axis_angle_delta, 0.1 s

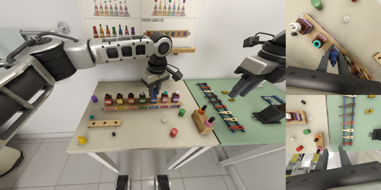R 349 -319 172, 1 0 -100, 21 -98 0, 30. L 440 -53 85, 0 0 -100, -55 84 0, 24. Base. Head 0 45. Camera 121 0 392, 71 0 -71, 0 -100 0

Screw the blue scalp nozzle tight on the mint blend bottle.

left position: 0.0 0.0 0.0; rotation: 0.02 -0.01 -1.00 0.4; gripper: 3.5
base: 0.0 0.0 0.0
